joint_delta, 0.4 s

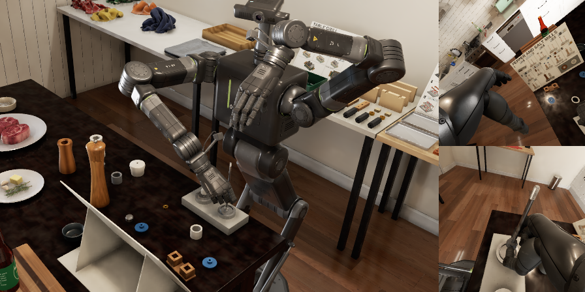R joints 96 9 -114 100 118 -25 3, 289 147 93, -41 10 -91, 24 97 0, 9, tips 18 29 107, 18 63 108, 7 44 66, -10 42 59, -21 41 53. L joints -4 136 37 100 121 -72 35, 399 279 490, 0 0 -100, -100 0 0, 96, tips 15 12 123, 21 -106 124, 4 -106 125, -13 -107 122, -28 -104 102. Torso joints 378. Base. Camera 1269 932 1056, -65 -56 -52, -68 73 7

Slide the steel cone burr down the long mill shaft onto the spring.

R457492479479470522489497t500501499i501496498m500500500r500500500l500500500 B500500500
